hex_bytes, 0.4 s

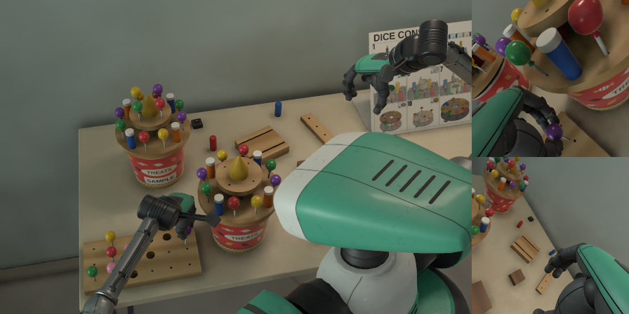R 272 769 879, 1 100 0, -67 1 74, 53, tips 15 13 124, 24 80 125, 7 81 125, -10 40 66, -21 39 59. L -120 1024 727, 0 100 0, -15 -1 -99, 17, tips 15 -30 124, 23 -63 125, 6 -61 125, -10 -40 60, -21 -39 54. Base. Camera 1126, 0 73 68, 100 0 0

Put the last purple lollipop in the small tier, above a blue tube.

80080080080080080071E8008008008008008008008008008008008008008008007FD8033738087FC710FB08008008008008008008008008008017F47ED7F87E87DF800800800
